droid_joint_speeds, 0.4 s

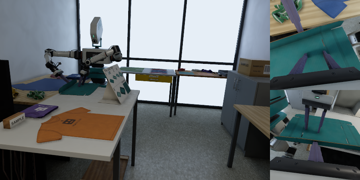R joints 101 69 -118 103 -39 56 -85, 409 -192 41, -6 74 -67, 100 9 0, 0. L joints 109 11 -116 104 -72 45 -11, 374 -76 18, -3 -34 -94, -100 9 0, 70. Torso joints 332. Base. Camera 2278 708 480, -96 -11 -24, -12 99 4

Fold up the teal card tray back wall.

[0.28, -0.19, -0.18, 0.22, -0.31, -0.17, 0.49, 1.00, 0.00, 0.00, 0.00, 0.00, 0.00, 0.00, 0.00, 0.45, 0.000, 0.000, 0.000, 0.000]
